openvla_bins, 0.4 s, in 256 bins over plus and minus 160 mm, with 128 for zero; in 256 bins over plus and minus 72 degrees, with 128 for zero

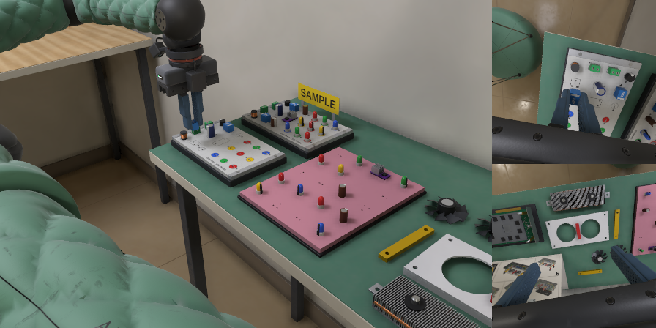R 320 -42 461, 5 86 50, -68 -34 65, 110. L -107 -88 955, 5 86 50, 82 -32 47, 14. Base. Camera 459, -5 -86 -50

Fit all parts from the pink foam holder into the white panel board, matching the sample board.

129 129 128 128 128 128 255 126 127 131 128 126 127 0 128 128 128
